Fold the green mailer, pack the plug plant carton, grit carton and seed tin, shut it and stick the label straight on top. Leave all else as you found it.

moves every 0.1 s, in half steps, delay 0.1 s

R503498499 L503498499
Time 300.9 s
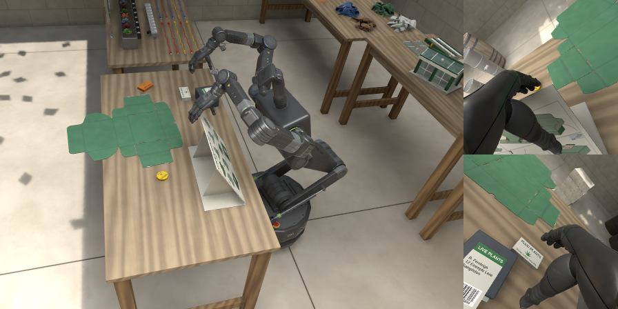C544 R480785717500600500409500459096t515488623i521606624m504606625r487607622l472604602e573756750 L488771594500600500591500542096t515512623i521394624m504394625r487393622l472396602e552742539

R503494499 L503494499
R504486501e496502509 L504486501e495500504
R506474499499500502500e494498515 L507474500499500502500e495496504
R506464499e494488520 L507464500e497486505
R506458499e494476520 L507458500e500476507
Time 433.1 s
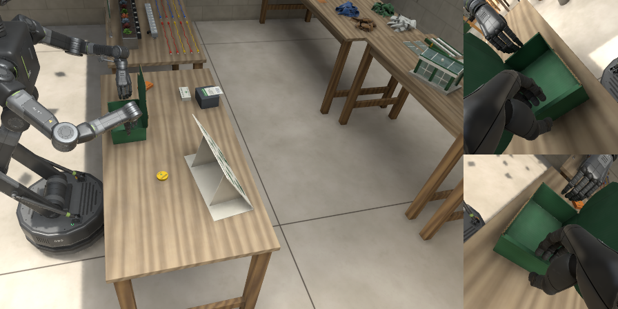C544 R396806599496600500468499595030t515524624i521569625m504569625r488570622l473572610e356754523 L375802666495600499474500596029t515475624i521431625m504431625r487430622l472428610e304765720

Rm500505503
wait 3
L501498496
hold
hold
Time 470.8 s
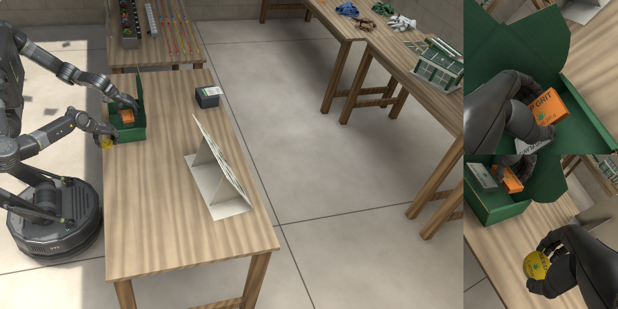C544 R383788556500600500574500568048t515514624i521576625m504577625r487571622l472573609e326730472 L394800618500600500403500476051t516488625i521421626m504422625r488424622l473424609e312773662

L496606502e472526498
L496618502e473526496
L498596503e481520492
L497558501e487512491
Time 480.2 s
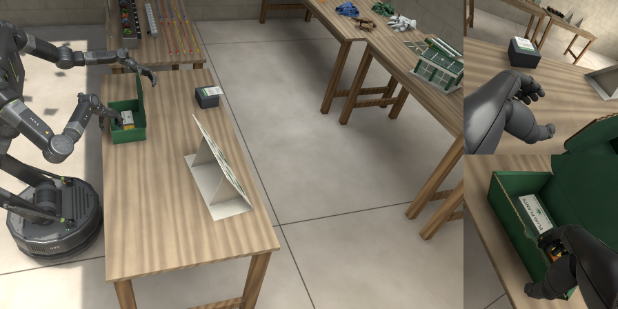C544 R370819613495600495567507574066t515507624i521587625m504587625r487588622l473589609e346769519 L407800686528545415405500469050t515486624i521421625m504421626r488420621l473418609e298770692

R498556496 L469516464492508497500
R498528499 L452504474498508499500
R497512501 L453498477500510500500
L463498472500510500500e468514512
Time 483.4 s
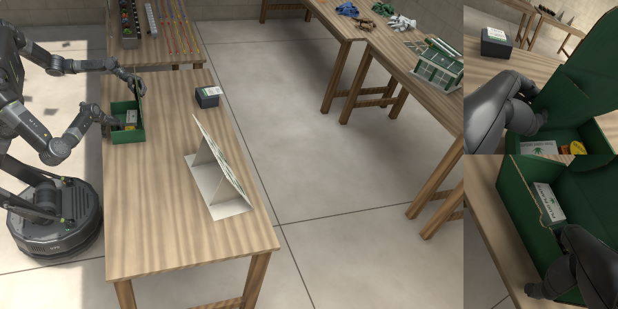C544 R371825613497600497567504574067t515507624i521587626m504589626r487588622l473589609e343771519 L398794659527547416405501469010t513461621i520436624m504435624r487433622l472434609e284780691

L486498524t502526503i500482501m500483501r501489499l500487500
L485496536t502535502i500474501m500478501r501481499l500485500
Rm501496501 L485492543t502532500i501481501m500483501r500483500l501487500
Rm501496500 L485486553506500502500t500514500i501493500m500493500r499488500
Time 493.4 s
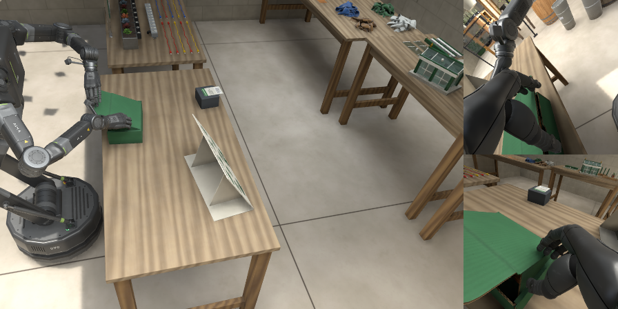C544 R387799601491586550586482548050t515514624i521579625m504578626r487580622l472582609e337759494 L348787628504599485479516597096t515510623i521398625m504395625r487395621l472397603e292746716

R571478566479492502500m500499499 L476574503496506495500
R570484592478490504500m500502499e585490612 L482572502496504495500
R562498608478490504500 L489556502498504496500
R557504607476490503500m500502500 L494526501
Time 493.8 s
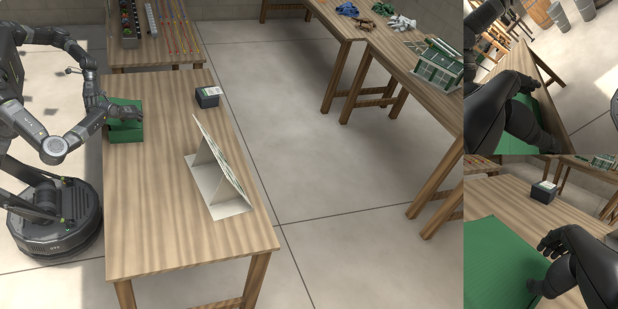C544 R400797617485592536583492555050t515514624i521579625m504578625r487580622l472582609e353758515 L344801628506598482484519597096t515510623i521398625m504396625r487394621l472397603e286753715

R557518600476490503500 L497504501
R557536593477490501500 Lr500502501
R544538569483494500500
R521522534491498499500 Lr501502501
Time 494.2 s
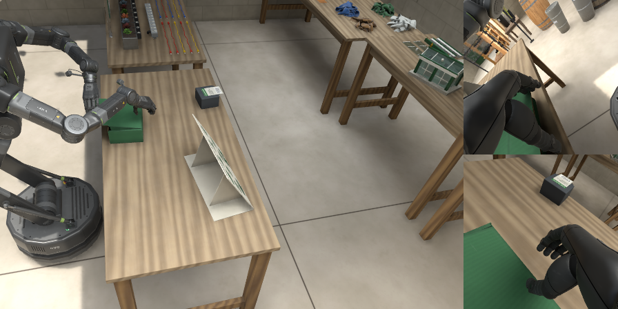C544 R411803636481596520579503562050t515514624i521579625m504579625r487580622l472582609e360754543 L344802628507598482484519597096t515510623i521398625m504396625r487394621l472397603e286753715

L497498498
Lr501503501
hold
L498500499500500500500
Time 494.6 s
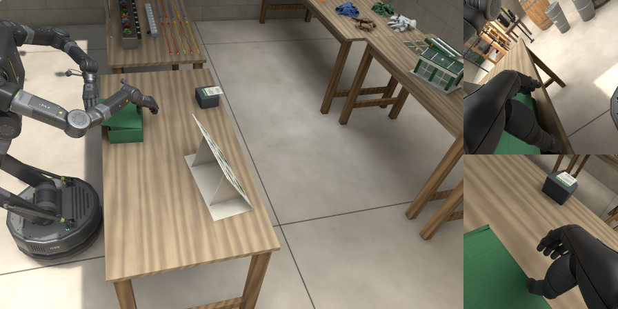C544 R412804636482596519579503561050t515514624i521579625m504579625r487580622l472582609e361754545 L344802628507598482484519597096t515510623i521398625m504396625r488395622l472397603e286753715

hold
R499500504500498500500
R498504511 L498498499
R496512512500496500500 L497520501498502496500r500502500
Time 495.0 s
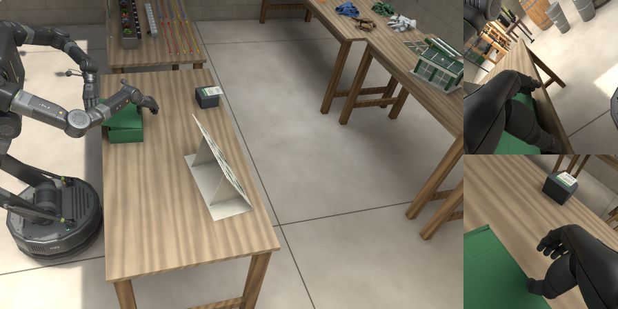C544 R412804637482596519578503562050t515514624i521579625m504579625r487580622l472582609e360754546 L344802628507598482484519597096t515510623i521398625m504396625r488395622l472397603e286753715

R497520505 L495560504497504491500
R498520499 L498580506497504486500
L504570505501504481500
L512550504505504479500r499501501e493516493
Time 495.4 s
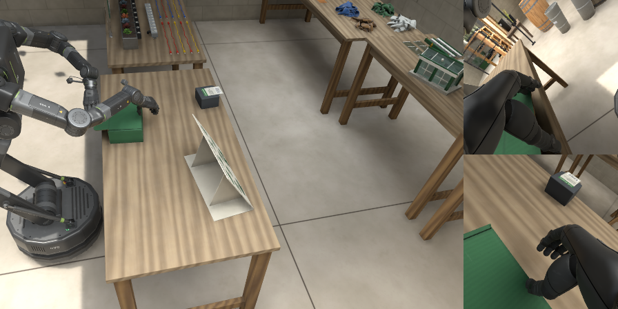C544 R412806638481596518578503563051t516513624i521579625m504579625r487580622l472582609e360755548 L345815629516597480489522597096t515510623i521398625m504396625r488395621l472397603e282759714

Rt499501501 L517542504509504480500
L522536503513504477500
Rt499502501 L527530504519502476500
L529520503520500475500
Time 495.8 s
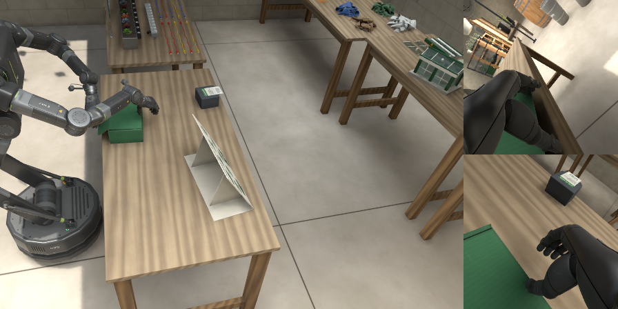C544 R412806638481596518577503563051t515513624i521579625m504579625r487580622l472582609e360755548 L349822630531594486494516599096t515510623i521398625m504396625r488394622l472397603e282761712

L529510503516498477500
R498512499 L527496504509498484500r498503501
R498510499t499501500 L524478504503498492500
L525458505499500497500
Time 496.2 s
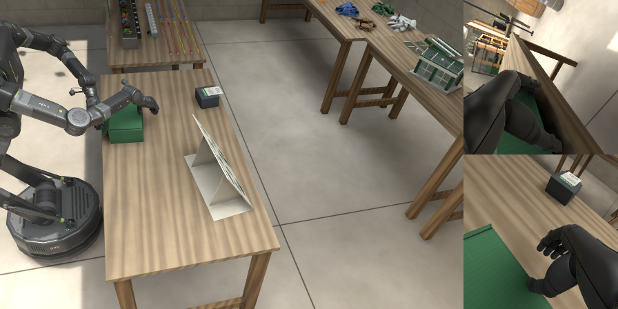C544 R412806638481596518577503563047t514517624i521579625m504579625r487580622l472582609e360754548 L353822631542591492496510599096t517510624i521398625m504396625r489394622l472397603e282762712

R497510498t500498500 L525448505497500501500
L525446503498498499500t496500500r496504500
Rt501495500 L522446503501494496500t495500500
Rt501494501 L520448502505494496500t495500500
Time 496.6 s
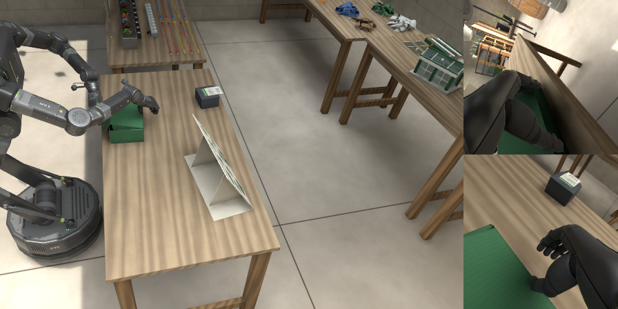C544 R412805638481597518577503563045t514519624i521579625m504579625r487580622l472582609e360754548 L357813631542590491496512599096t517511623i521398625m504396625r488395621l472397603e284758713

Rt502493501 L518452503508494498500t495499500
Rt502492501 L515462503507494500500r496504501
Rt502491501 L511478502
Rt502491501 Lt496500499r497504502
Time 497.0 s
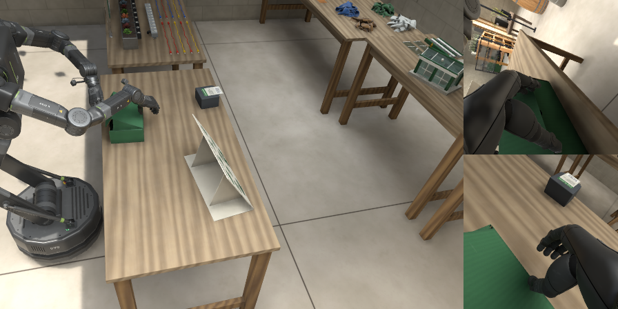C544 R412805638481596519577503563046t515518624i521579625m504579625r487580622l472582609e360754548 L359806632543590495494508599096t515510624i521398625m504396625r487395621l472397603e286756714

Rt501490501
Rt501490501
Rt501489501 Lr498503501
L509490501503496499500t498501500
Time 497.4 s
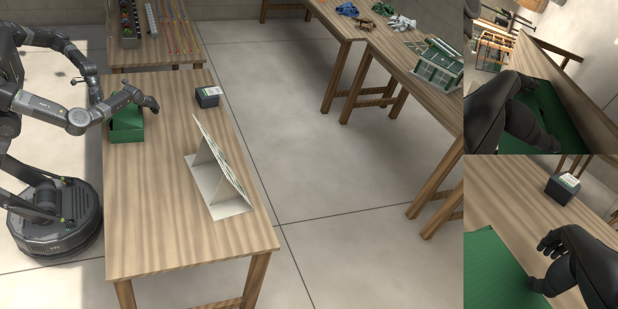C544 R413805638481596519577503563048t515517624i521579625m504579625r487580622l472582609e360754548 L359806632543590495494508599096t514510623i521398625m504396625r487395622l472397603e286756714

Rt501489501 L519482504505492496500t499501499
L525476503511488495500t499500499r499503501
L522478500515484493500t500499500
Rt501489500 L514490497513482495500
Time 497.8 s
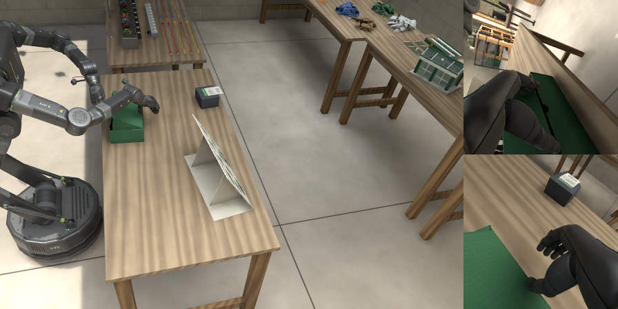C544 R413805638481596519577503563049t515516625i521579625m504579625r487580622l472582609e360754548 L362803632545589504488502599096t513510622i521398625m504396625r488396622l472397603e288756712

R491522496 L504510498506484502500t500500501
R489524498 L497522498500490507500t502501501
R489526498t500489500 L491526499498494511500r497501500
L493520500498496511500
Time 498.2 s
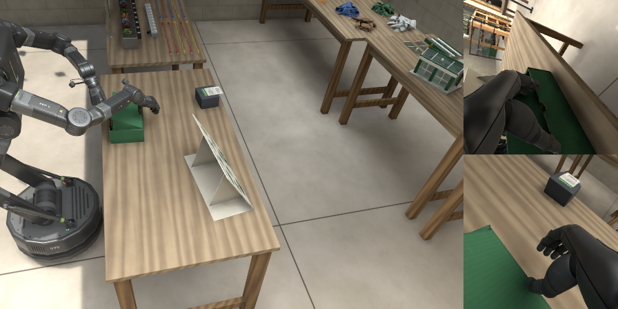C544 R413805638481596519578503563050t516515624i521579625m504579625r487580622l472582609e360754548 L361807632542590508482500598096t515511623i521398625m504396625r487397622l473396602e289759711

Rt499489500 L497508501500498507500
L502500501r498500500l498501501
hold
Lr498499500l497502501
L503494499
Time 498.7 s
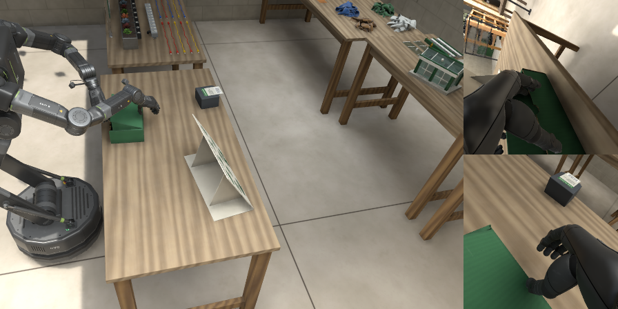C544 R413805639481596519577503563050t515514624i521579625m504579625r487580622l472582609e360754548 L360809632539592507482500598096t515511623i521398625m504396625r487397622l473396602e289759710

L497468493499496502500r499499500
L491438484499494504500l497501501e518478505
L499416484498496506500r501499499l497499500
R491518496t499490500 L514416490497496508500l500500501
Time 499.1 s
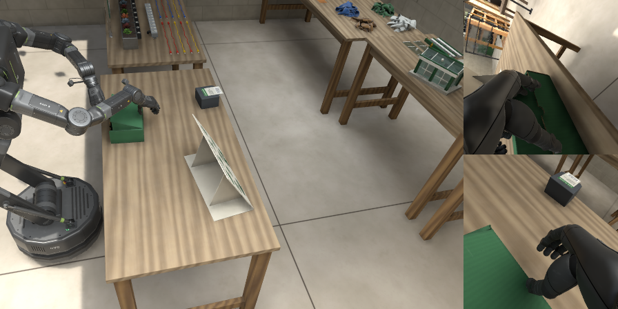C544 R413805639481596519577503563051t515514624i521579625m504579625r487580622l472582609e360754548 L359801630537592508480500598096t515511623i521398625m504396625r486396622l471397603e292755711

R492486497t499490501 L542428500497496508500r502499500l501500500
R495446494e511478484 L564450503498498506500l502500500
R488428465t499498500e511476445 L577484505498498506500
R470440424t500507500 L574514502498498506500
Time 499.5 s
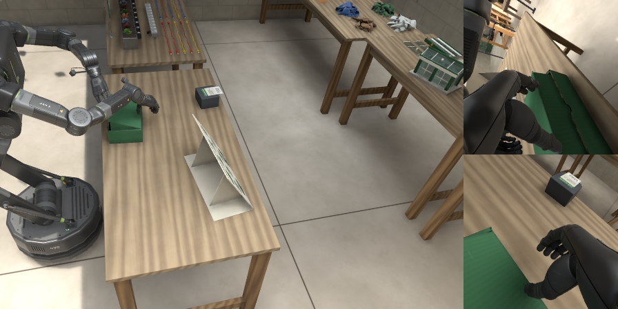C544 R412799638481596518577503563060t514504625i521579625m504579625r487580622l472582609e362751544 L369789630533594507479501598096t515511623i521398625m504396625r488395622l471397603e301750708

R462474393t501509499 L539544500499498509500
R466488391 L501556496498498513500
R476498425t500504500 L479564495498500511500
L480560498
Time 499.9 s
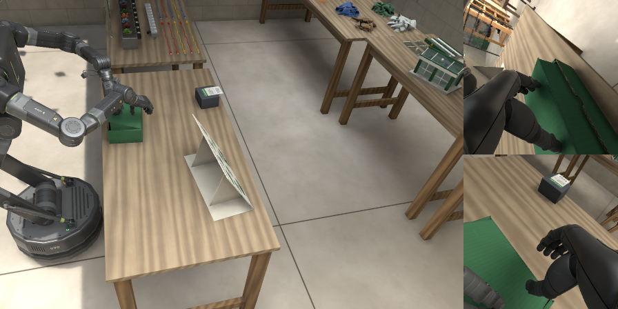C544 R406794618482597519578502563051t515513624i521579625m504579625r487580622l472582609e359752523 L375798630525597505477500597096t515511623i520398625m504396625r488395622l472397603e303753704

R496498499t500501500 L487548501i501497499
L493536503i502497499
L497518501i502497499
hold
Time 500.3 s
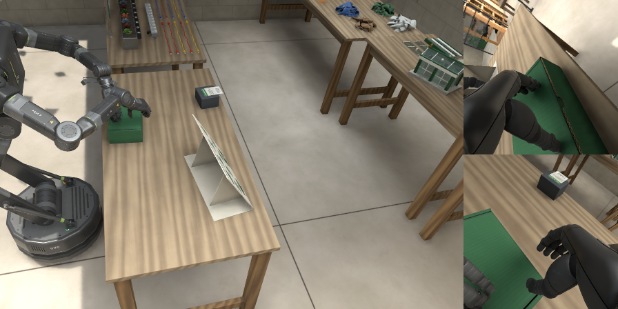C544 R405794617481596519578503563050t515514624i521579625m504579625r487580622l472582609e359752523 L373807630525597505477501597096t515511623i520397625m504396625r488395622l472397603e301757703

hold
hold
hold
R500490468505506486500 L497484501496486499500t500492501i501504500m500505500r500504500l500504502
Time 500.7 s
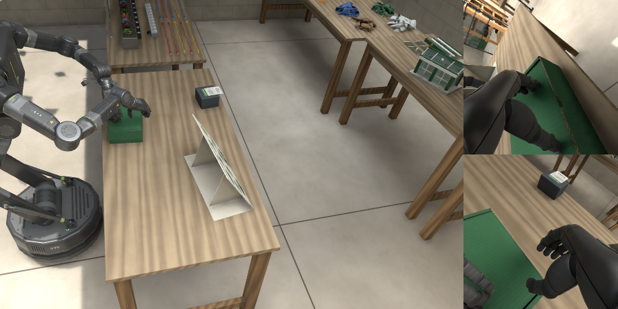C544 R405794617481596519578503563050t515514624i521579625m504579625r487580622l472582609e359752523 L373807630525597505477501597096t515511623i521397625m504396625r488395622l472397603e301757703

R500482440508512474500 L496468502491472496500t500486501i501510500m500510500r500510500l500508504
R495482419513514467500 L495456507488464492500t500486501i500510500m500512500r500511500l500508504
R490486420513514467500 L494458513487464491500t500489500m500512500r500511500l500507503
R485496419513514467500 L495466525487464491500t500489500i500507499m500512500r500511500l501508503
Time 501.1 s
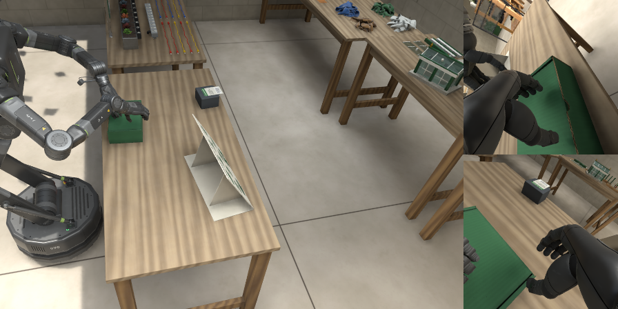C544 R406791603503596527581482555050t515514624i521579625m504579625r487580622l472582609e350753505 L372800631528596503457510590073t515496625i521408626m504408625r488406622l472405607e296758707

R483502423513514467500 L495476535486464493500t500488500i500511500m500512500r500511500l500510502
R479508425513514467500 L493486542487464494500t500488500i500512500m500512500r500511500l500512501
R477508424511514466500e420512433 L492494543487464494500t500490500i500512500m500512500r500511500l500512500
R476510423511514466500 L492496543488462492500t500491500i500512500m500512500r500512500l500511500
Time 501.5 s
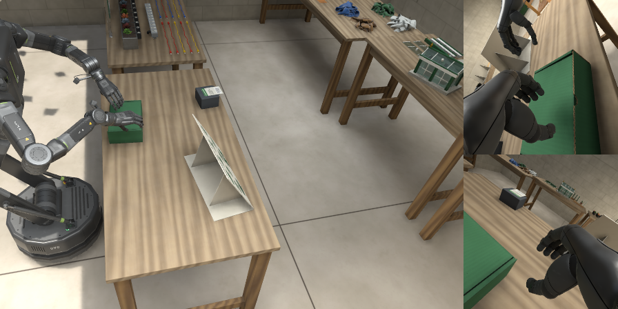C544 R404792587528590533580459544050t515514624i521579625m504579625r487580622l472582609e335756490 L372797639532595502436520574046t515483625i521420625m504423625r488420622l473419609e286761710

R477510424511514466500 L492496543487462491500t500491500i500512500m500512500r500512500l500512500
R476510425513514467500 L492498543486464493500t500491500i500512500m500505500r500512500l500511500
R479510425513514467500 L492498543487464494500t500497500i500506500m500505500r500506500l500505500
R480510428511514466500 L494498544488464492500t500496500i500504500r500504500l500503500
